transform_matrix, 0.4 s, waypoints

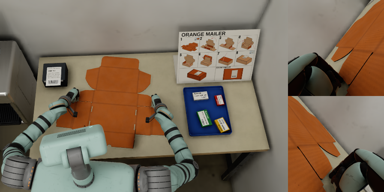R 564 -227 9, 34 9 -94, 91 23 35, 0, tips 17 37 68, 14 42 105, 5 37 63. L 568 181 9, 34 -9 -94, -90 25 -35, 0, tips 17 -37 67, 14 -41 105, 5 -37 63. Base. Camera -238 -185 1572, 47 1 -88, 6 -100 3
right matrix: -0.249 0.908 0.337 0.564 0.968 0.233 0.088 -0.227 0.001 0.348 -0.937 0.009; gripper: 0.000; thumb: 0.017 0.037 0.068; index: 0.014 0.042 0.105; middle: 0.005 0.037 0.063
left matrix: -0.271 -0.902 0.335 0.568 -0.963 0.254 -0.093 0.181 -0.001 -0.348 -0.938 0.009; gripper: 0.000; thumb: 0.017 -0.037 0.067; index: 0.014 -0.041 0.105; middle: 0.005 -0.037 0.063
base: 0.000 0.000 0.000

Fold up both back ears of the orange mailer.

right matrix: -0.246 0.919 0.309 0.567 0.963 0.196 0.183 -0.215 0.107 0.343 -0.933 0.014; thumb: 0.018 0.037 0.069
left matrix: -0.266 -0.914 0.306 0.571 -0.959 0.217 -0.184 0.170 0.102 -0.342 -0.934 0.017; thumb: 0.019 -0.037 0.068; middle: 0.005 -0.037 0.062
